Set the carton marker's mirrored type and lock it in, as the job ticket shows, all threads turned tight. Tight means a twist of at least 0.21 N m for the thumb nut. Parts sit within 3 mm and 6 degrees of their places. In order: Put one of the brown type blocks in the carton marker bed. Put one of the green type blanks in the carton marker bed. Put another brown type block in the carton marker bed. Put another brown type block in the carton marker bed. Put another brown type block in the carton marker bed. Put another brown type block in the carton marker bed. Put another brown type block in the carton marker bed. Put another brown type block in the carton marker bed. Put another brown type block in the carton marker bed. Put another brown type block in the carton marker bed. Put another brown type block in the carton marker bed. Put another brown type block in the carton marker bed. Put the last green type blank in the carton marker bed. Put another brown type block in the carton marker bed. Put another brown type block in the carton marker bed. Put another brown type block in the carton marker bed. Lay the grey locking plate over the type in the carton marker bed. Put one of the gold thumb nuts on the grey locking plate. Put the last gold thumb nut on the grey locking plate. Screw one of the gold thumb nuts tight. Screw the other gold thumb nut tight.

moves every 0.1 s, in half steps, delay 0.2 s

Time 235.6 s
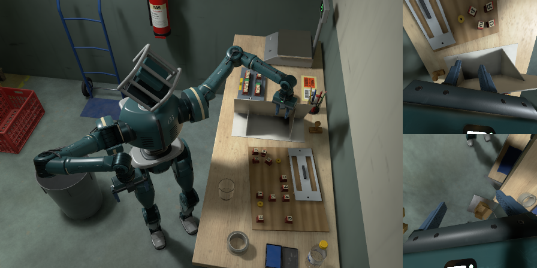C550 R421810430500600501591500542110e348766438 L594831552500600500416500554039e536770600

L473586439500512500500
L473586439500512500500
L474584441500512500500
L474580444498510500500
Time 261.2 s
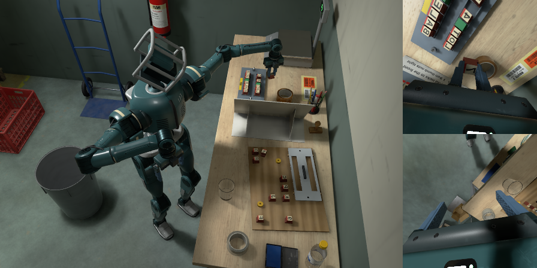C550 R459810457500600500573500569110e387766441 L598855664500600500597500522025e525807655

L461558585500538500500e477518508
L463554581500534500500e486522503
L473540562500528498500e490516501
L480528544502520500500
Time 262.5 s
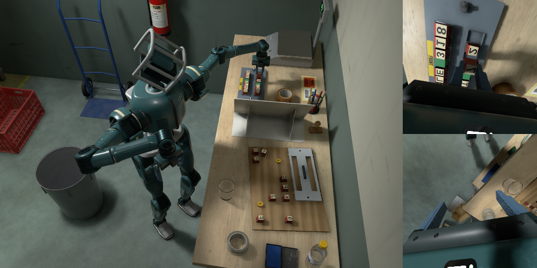C550 R459810457500600501573500569110e387766441 L585875690500600500599500483025e517812658

L500538500
L500526500
hold
L500504500
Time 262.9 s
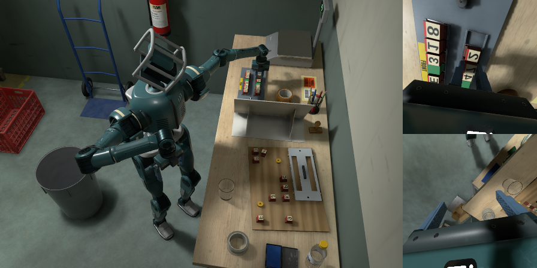C550 R459810457500600500573500569110e387766441 L585884690500600500599500483025e519815657

hold
hold
L500502500500500500511
hold
hold
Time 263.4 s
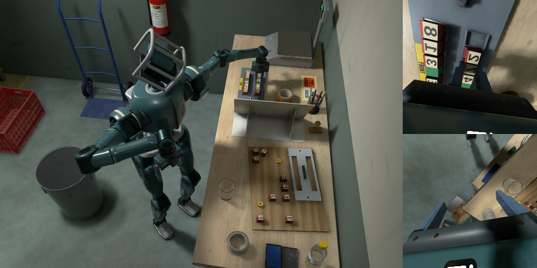C550 R459810457500600500573500569110e387766441 L585885690500600500599500483025e520816657

hold
L500492500
L500476500
L498454498
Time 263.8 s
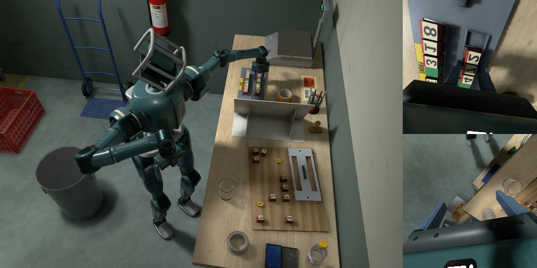C550 R459810457500600500573500569110e387766441 L585885690500600500599500483036e520816656

L496432496500498500500
L494418481500492500500
L489414461500482500500
L483418442500474502500
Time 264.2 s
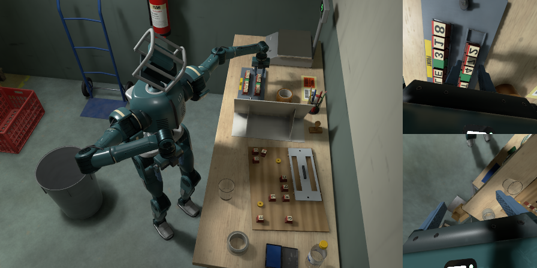C550 R459810457499600500573500569110e387766441 L585874689500600500599500484036e517813658

L480422430500468502500
L476428426498466500500
L477432424498464500500
L477432424498464500500e479480508
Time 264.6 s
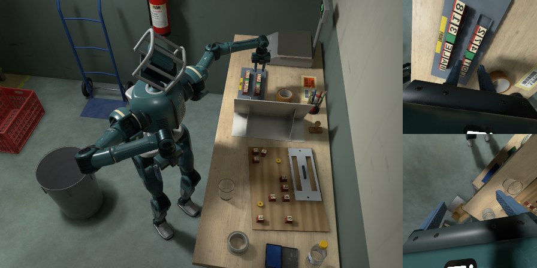C550 R459810457499600500573500569110e387766441 L582857677500600501600500503036e509808662

L477430422498464502500e481452508
Re500502500 L477430422498466502500e483432507
L477432422500466502500e484426503
L477432420498464502500e490424497
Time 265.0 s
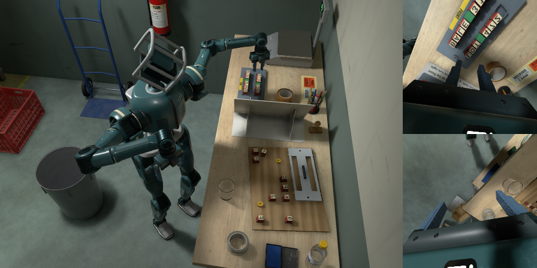C550 R459810457499600500573500569110e387766441 L577842661500600500596500528036e504803664

L477432422498464500500e493428493
L479434424498466500500e497442492
L478436430498468500500e499446490
L483448440498474502500e501452488
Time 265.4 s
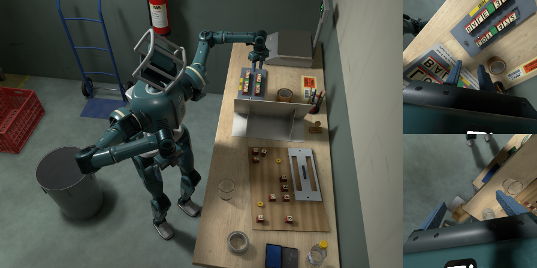C550 R459810457499600500573500569110e387766441 L572828645500600501586499551036e501788664

L488464457498480502500e503466490
L492478473498488502500e505486494
hold
hold
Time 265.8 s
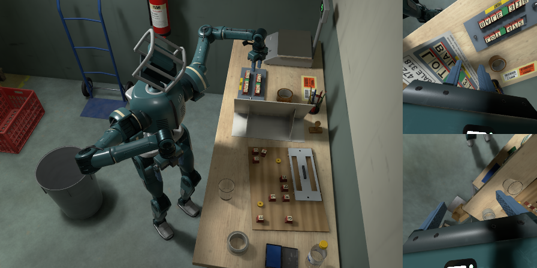C550 R459810457499600501573500569110e387767441 L569818634500600500576500565036e501778662

hold
hold
B501499499
B503497490
B508492474
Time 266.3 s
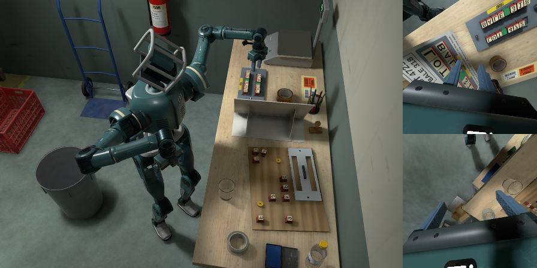C550 R459810457500600500573500569110e387767441 L569817633499600500575501566036e501778662

B514486456
B519481442
B521478435
B520478435
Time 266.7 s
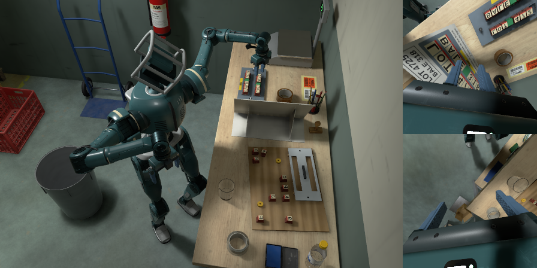C550 R452810452499600500577500564110e379766441 L574818621499600499579501561036e508778653

B518480440
B515485452
L500500502 B510491469
hold
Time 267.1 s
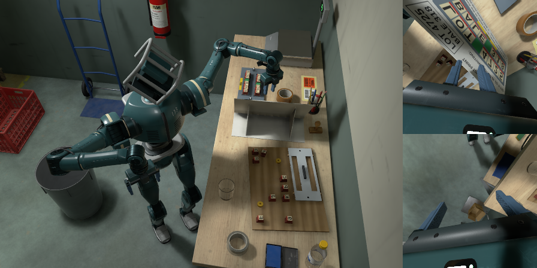C550 R430810438500600501588500548110e357767441 L581817581499600500589501545036e523778625

hold
hold
hold
hold
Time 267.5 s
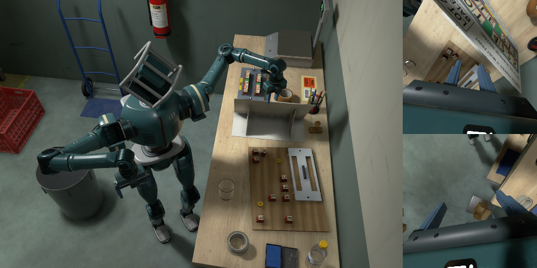C550 R424810435500600501590500543110e351767442 L583817570499600500592501540036e527778617

hold
hold
L500502498500500500503
L497508486500494500500
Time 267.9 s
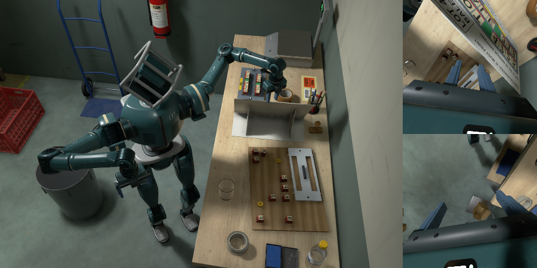C550 R424810435500600501590500544110e351767442 L583817570499600500591501540036e527778617

L493520471500488500500
L489540451500480500500
L488560439500472500500
L488578437500468500500
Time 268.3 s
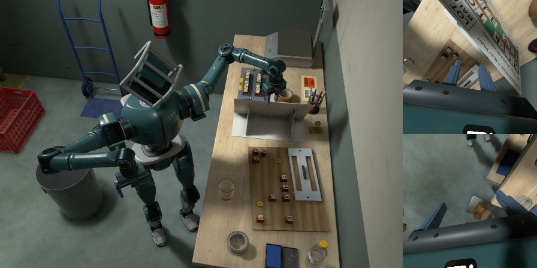C550 R424810435500600501590500544110e351767442 L582818568500600500590501543039e528778617

L487590441500464500500
L486594446500464500500
L487596450498464500500
L489598451498464500500
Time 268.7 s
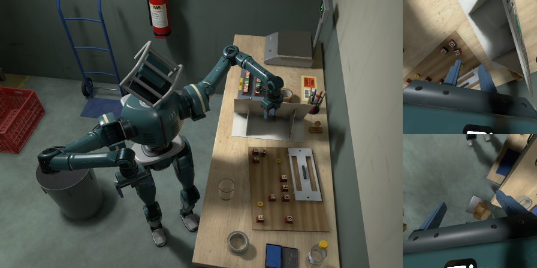C550 R424810435500600501590500544110e351767442 L580834555500600500578500563039e533778613

L490598455500464500500
L491598461500464500500
L493590467500468500500
L494570475500474500500
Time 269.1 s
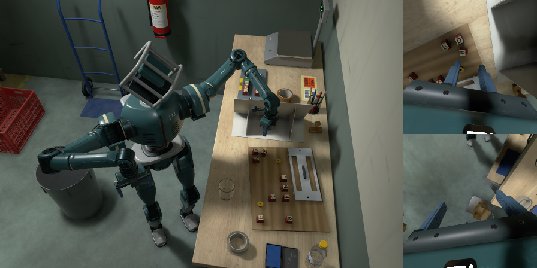C550 R424810435500600501590500544110e351767442 L577852546499600500561500579039e541781607

L497546484500482500500
L498526492
L500512498
L500504500
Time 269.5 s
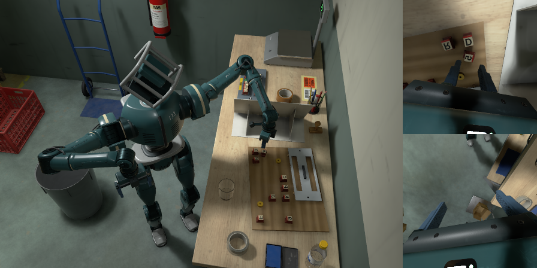C550 R424810435500600501590500544110e351767442 L576870539499600500542500591039e548785601

hold
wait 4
L500498502
Le498506502
hold
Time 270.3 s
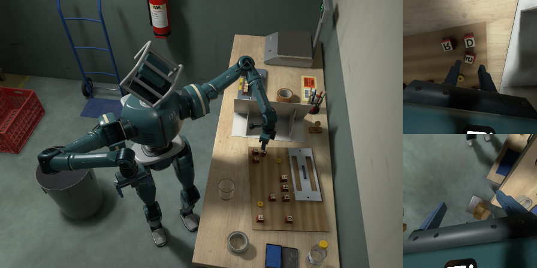C550 R424810435500600501590500544110e351767442 L576872539499600500542500591039e549785601

hold
hold
L500520500
L502538500500500498500
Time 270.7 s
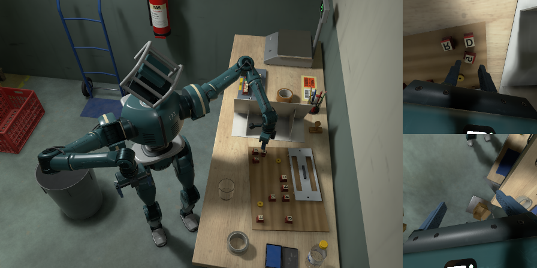C550 R424810435500600501590500544110e351767442 L576872539499600500542500591039e548786601

L503554497
L503558497
L502550500
L500534500
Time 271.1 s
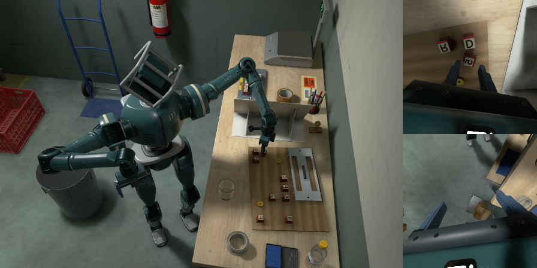C550 R424810435500600501590500544110e351767442 L576878539500600500542500591039e550787599

L500518500
L500506500
hold
L500498500500500500461
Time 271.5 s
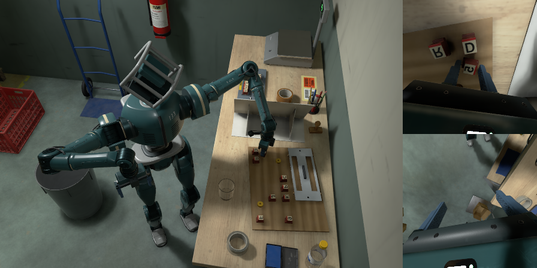C550 R424810435500600501590500544110e351767442 L577886539500600500542500591039e553790596

hold
L500500500
hold
hold
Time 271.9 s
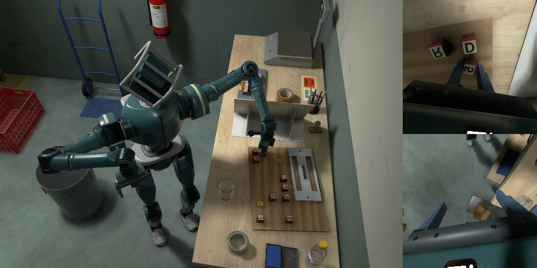C550 R424810435500600501590500544110e351767442 L577886539500600500542500591026e553790596

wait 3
L500484500
L500466500
L502438502
L503418503500498500500
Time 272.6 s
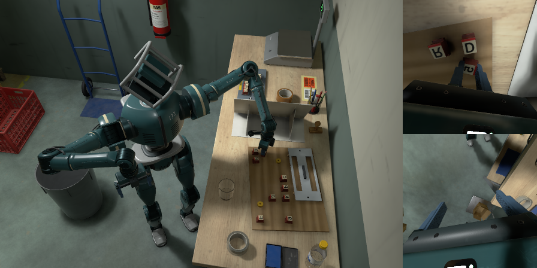C550 R424810435500600501590500544110e351767442 L577885539500600500542500591025e553789597

L507402511500492500500e469480534
L509398521500484500500
L514398528500478500500
L516402533500474502500
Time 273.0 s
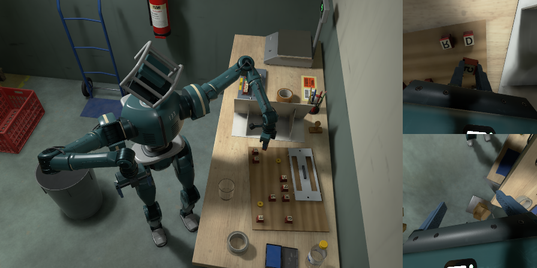C550 R424810435500600501590500544110e351767442 L577869540500600500540500592025e548785602

L521402538500472502500
L522404542500472500500
L523406546500472500500
L523408548500472500500e477490515
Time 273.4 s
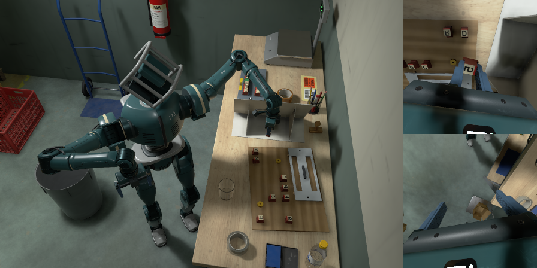C550 R424810435500600501590500544110e351767442 L580848546500600500523500597025e540780608

L524410552500472500500
L522414554500474500500
L520420555502474500500
L518428551502476500500
